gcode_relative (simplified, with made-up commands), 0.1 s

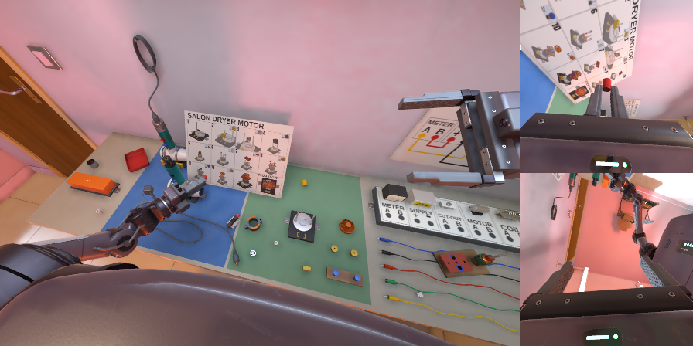R 381 -164 553, -5 98 -19, -93 -11 -34, 110. L 442 289 194, 85 -52 -11, 0 -20 98, 13. Base. Camera 126 15 756, 57 12 -81, 21 -98 0

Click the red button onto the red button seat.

T1 G91 G1 X-0.4 Y0.6 Z0.2
T2 G91 G1 X-0.3 Y0.5 Z0.0 A0.0 B0.0 C0.0 S7.8
M100 (base) -13.5 23.6 0.1
